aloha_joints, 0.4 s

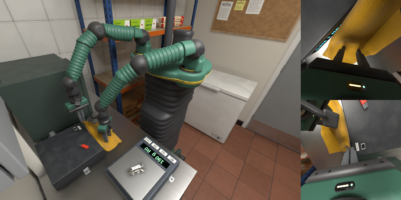R joints 9 72 12 71 -19 38 -79, 586 -210 130, 1 0 -100, 100 -1 1, 2. L joints -24 93 12 52 -20 36 -15, 513 -66 15, 0 -1 -100, -81 -58 0, 42. Torso joints 955. Base. Camera 779 517 742, -62 -53 -58, -67 74 4
[-0.422, 1.617, 0.208, 0.909, -0.345, 0.634, -0.256, 0.38, 0.152, 1.262, 0.213, 1.247, -0.338, 0.655, -1.379, 0.02, 0.955, 0.000, 0.000, 0.000]

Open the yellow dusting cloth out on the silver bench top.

[-0.418, 1.629, 0.211, 0.888, -0.344, 0.646, -0.265, 0.30, 0.151, 1.264, 0.213, 1.243, -0.338, 0.658, -1.379, 0.01, 0.954, 0.000, 0.000, 0.000]
